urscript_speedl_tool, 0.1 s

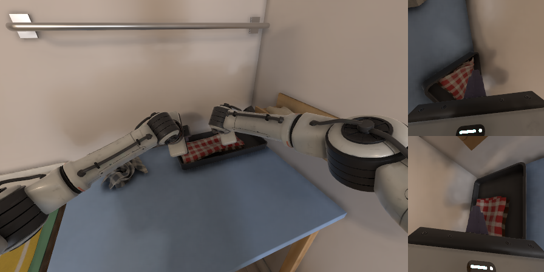R 94 372 639, 18 59 79, 25 75 -62, 0. L -73 371 573, 9 62 78, -25 -74 62, 0. Base. Head 0 32. Camera 426, 0 53 85, 100 0 0

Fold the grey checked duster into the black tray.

speedl(in_tool([0.005, -0.011, -0.109, -0.04, 0.00, 0.00]), a=5) # right
rq_move(225) # right
speedl(in_tool([0.029, 0.014, -0.137, 0.07, -0.02, -0.03]), a=5) # left
rq_move(225) # left
set_base([0.000, 0.000, 0.00])
set_head([0.00, 0.00])
